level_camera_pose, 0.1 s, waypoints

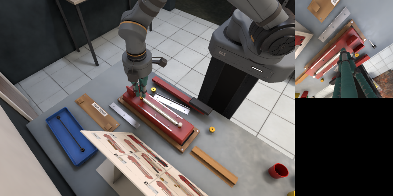R -43 565 446, 1 100 0, -73 1 68, 13. Base. Camera 665, -2 80 59, 100 3 0
R489641361501600500427501568013 B500500500

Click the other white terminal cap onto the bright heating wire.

R489644362501600501427500568007 B500501500
